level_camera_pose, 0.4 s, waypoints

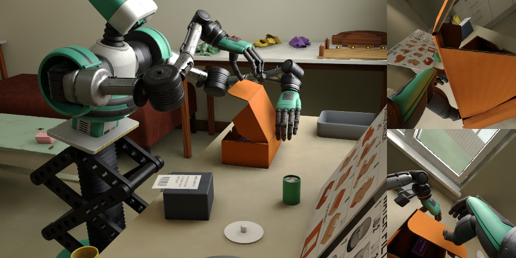R 155 310 1328, 24 97 -8, 90 -26 -34, 40, tips 15 20 124, 21 75 125, 4 74 125, -13 75 122, -28 77 109. L 259 507 1322, -5 99 -14, 30 15 94, 84, tips 15 2 124, 21 -96 125, 4 -97 125, -13 -96 122, -28 -97 106. Base. Camera 1311, -2 34 94, 100 6 0
R539578582524597492590474466040t500500500i500500500m500500500r500500500l500500500 L565627580495599486530515594084t500500500i500500500m500500500r500500500l500500500 B500500500

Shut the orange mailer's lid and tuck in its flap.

R541580581526596491590472466040 L565627580495599486530515594083i500501501
